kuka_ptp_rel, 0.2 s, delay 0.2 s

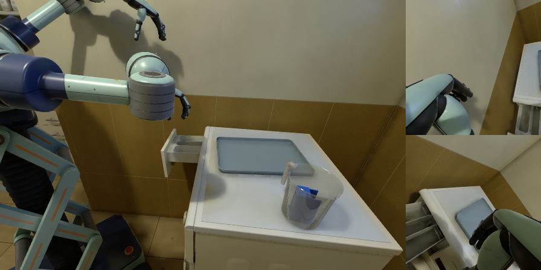R joints 83 44 -84 119 46 -111 89, 522 -228 1008, -7 -24 -97, 89 -45 5, 39, tips 15 19 125, 21 73 125, 4 74 125, -12 74 122. L joints 124 12 -88 87 86 -91 75, 537 -43 1278, 0 0 -100, -100 0 0, 96, tips 15 12 123, 21 -106 124, 4 -106 125, -13 -107 122. Torso joints 428. Camera 142 -819 1312, 58 65 -49, 76 -65 3

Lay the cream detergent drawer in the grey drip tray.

R: PTP_REL {A1 1.42, A2 -5.70, A3 -5.65, A4 -3.22, A5 0.29, A6 0.37, A7 12.94}
R: GRIP(39.2)
L: PTP_REL {A1 0.09, A2 -0.02, A3 0.06, A4 -0.10, A5 0.07, A6 -0.07, A7 -0.08}
SET_torso({t1 -1.0})
